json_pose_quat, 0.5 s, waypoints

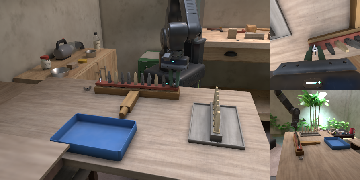R 351 200 68, 0 0 -100, 27 -96 0, 18. Base. Camera 1161 692 469, -68 -61 -41, -65 76 -4
{"arm": {"position": [0.351, 0.200, 0.068], "rotation": [0.000, 0.990, 0.139, -0.001], "gripper": 0.018}, "base": [0.000, 0.000, 0.000]}

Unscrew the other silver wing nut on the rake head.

{"arm": {"rotation": [0.001, 0.957, 0.289, -0.001], "gripper": 0.036}}
